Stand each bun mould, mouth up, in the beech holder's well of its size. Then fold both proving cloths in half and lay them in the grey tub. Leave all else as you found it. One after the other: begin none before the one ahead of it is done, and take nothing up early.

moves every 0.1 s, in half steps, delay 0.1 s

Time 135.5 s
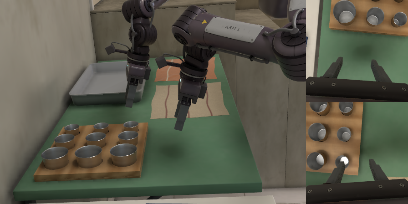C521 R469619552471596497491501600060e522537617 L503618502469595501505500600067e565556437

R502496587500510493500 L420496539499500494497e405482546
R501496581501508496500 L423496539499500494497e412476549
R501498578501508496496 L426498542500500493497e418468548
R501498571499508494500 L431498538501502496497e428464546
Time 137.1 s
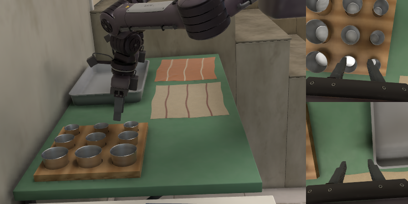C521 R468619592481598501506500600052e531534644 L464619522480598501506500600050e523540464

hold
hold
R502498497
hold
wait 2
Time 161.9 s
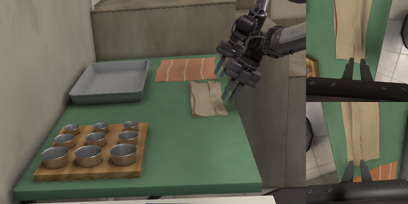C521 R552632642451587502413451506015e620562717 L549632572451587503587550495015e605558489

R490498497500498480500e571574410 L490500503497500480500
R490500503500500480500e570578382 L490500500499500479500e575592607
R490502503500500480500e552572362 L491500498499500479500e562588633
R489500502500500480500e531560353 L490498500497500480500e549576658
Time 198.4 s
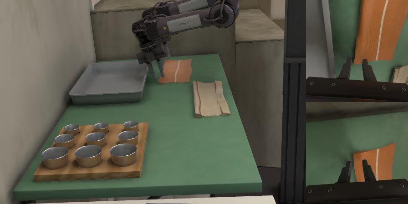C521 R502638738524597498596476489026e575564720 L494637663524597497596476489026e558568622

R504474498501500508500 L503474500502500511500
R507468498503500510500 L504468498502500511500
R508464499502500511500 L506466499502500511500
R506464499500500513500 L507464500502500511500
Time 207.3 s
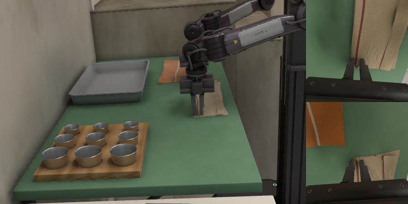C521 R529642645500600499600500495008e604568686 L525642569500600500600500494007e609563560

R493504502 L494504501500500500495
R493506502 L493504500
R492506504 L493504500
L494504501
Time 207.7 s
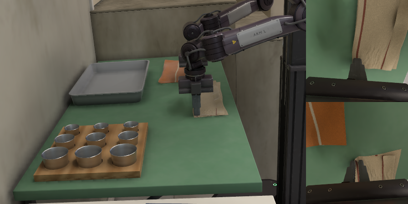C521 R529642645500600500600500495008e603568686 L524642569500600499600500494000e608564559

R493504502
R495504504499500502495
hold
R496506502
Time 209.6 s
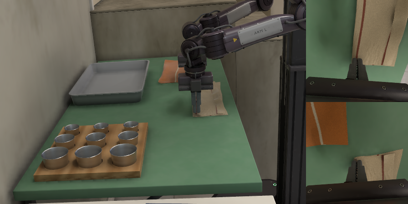C521 R528642644500600500600500495001e603568686 L524640569499600500600501494016e609563561

hold
hold
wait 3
L500500503
L502506504
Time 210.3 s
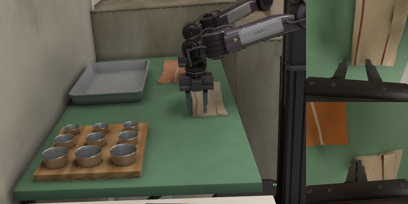C521 R528642644500600500600500495001e603568686 L525640569500600500600500494042e609563561

L502510504
L501510506
L499506504
L500506503
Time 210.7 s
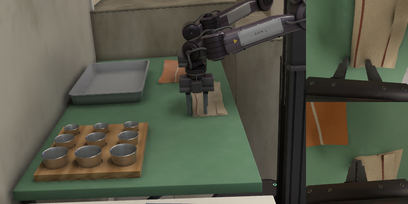C521 R528642644500600500600500495001e603568686 L525642570500600500600500494042e609563559

L502506501
L502506501
hold
hold
L502504501
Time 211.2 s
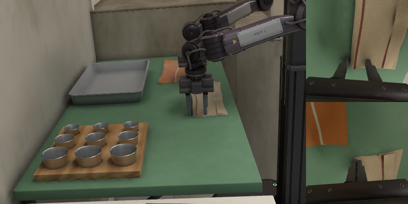C521 R528642644500600500600500495001e603568686 L525642570500600500600500494042e608563559

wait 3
L502504501502500501496
hold
L502504501500500500492
hold
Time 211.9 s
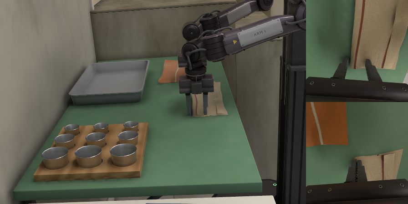C521 R528642644500600500600500495001e603568686 L525642570500600500600500494041e608564559

hold
L499504502500500503497
hold
hold
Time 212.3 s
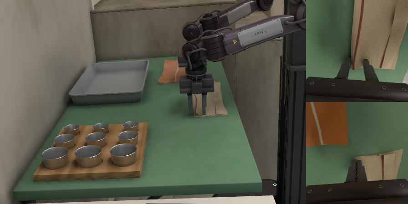C521 R528642644500600500600500495001e603568686 L525642570500600500600500494031e609563559

L499504502502500501497
hold
L499502502
hold
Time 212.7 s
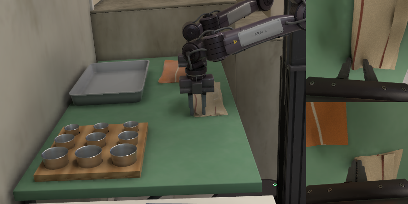C521 R528642644500600500600500495001e603568686 L525642570500600500600500494029e609563559

L499504502500500500496
hold
hold
L500504500500500503497
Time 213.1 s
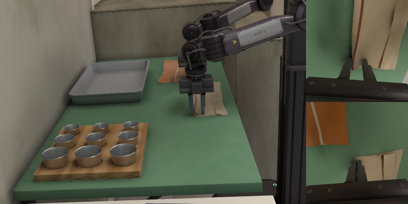C521 R528642644500600500600500495001e603568686 L525642570500600500600500494025e608564560

hold
L502504501500500500500
L502504501500500500497
hold
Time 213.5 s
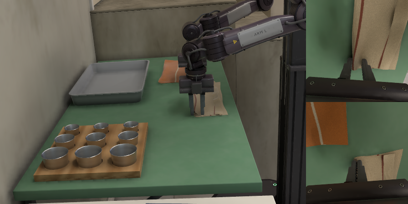C521 R528642644500600500600500495001e603568686 L525642570499600500600501494020e609563559

hold
hold
L502504501500500500495
hold
hold
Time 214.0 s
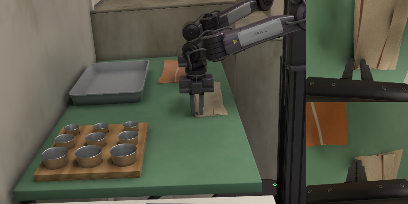C521 R528642644500600500600500495001e603568686 L525642570499600500600501494016e609563559

hold
L500506500500500500495
hold
L500504500500500500497
hold
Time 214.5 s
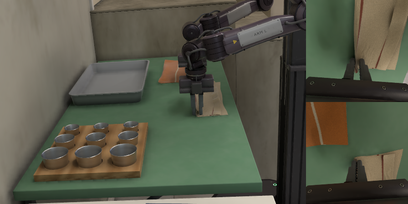C521 R528642644500600500600500495001e603568685 L525642570500600500600500494007e608563559

L500504500502500501497
hold
hold
hold
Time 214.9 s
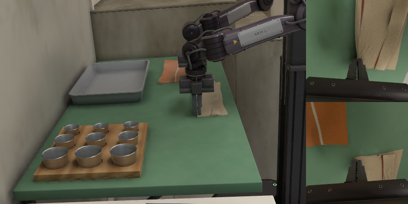C521 R528642644500600500600500495001e603568686 L525642570499600501600501494002e609563559

hold
L500506500
hold
hold
hold
hold
L500504500
hold
hold
L500506500
hold
hold
hold
L500504500
hold
hold
L500506500
hold
hold
hold
L500504500
hold
hold
L500506500
hold
hold
hold
L500504500
hold
hold
L500506500
hold
hold
hold
L500504500
hold
hold
L500506500
hold
hold
hold
L500504500
hold
hold
L500506500
hold
hold
hold
L500504500
hold
hold
L500506500
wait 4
R499504504502500501507
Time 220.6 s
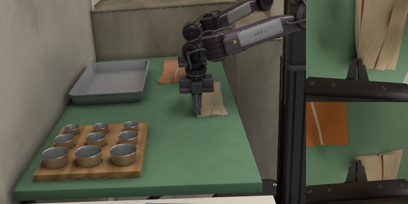C521 R528642644500600500600500495001e603568685 L525642570500600501600500494002e608563559

R499500504502502501510
R499498504
R499496502500500500520
R500494500
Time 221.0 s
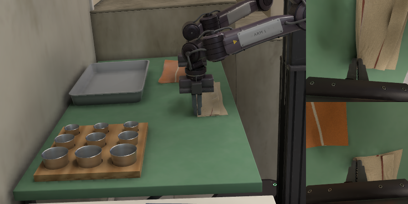C521 R527642645500600500600500494001e603569686 L525642570500600501600500494002e608563559

R502492501500500500531
R502494501
R502496501501500498539
hold
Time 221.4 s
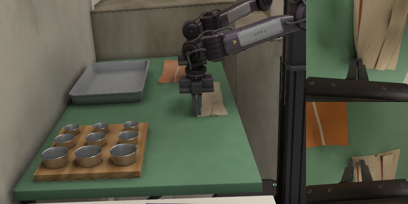C521 R528640645500600500600500494031e602569687 L525642570500600501600500494002e608563559

hold
R501500498
hold
hold
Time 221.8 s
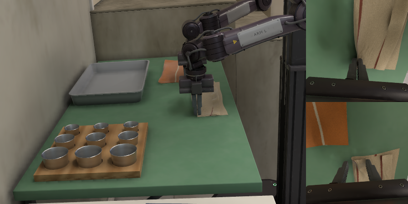C521 R528640645500600500600500494042e602569687 L525642570500600500600500494002e608563559

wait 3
R500500500
hold
hold
R500502500500500500495
R501504498
R501506498
R501506498
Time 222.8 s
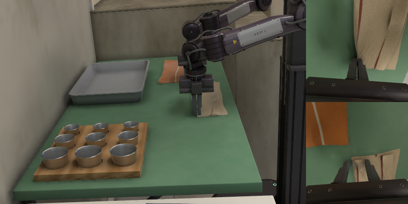C521 R528641645500600500600500494037e602569687 L525642570500600500600500494002e608563559

R501506498
R500506500
R502506501
R502506501
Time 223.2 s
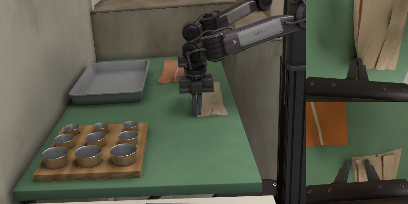C521 R528642645500600500600500494037e602569686 L525642570500600501600500494002e608563559

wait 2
R502504501
hold
R502504501500500503496
hold
R503504500500500500500
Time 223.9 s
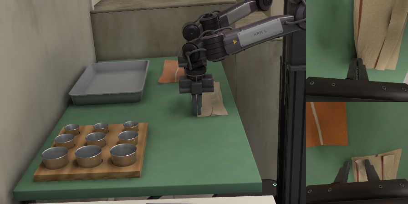C521 R528642645500600500600500494036e602569686 L525642570500600501600500494002e608563559

hold
R502504501500500500495
hold
R502506501500500503496
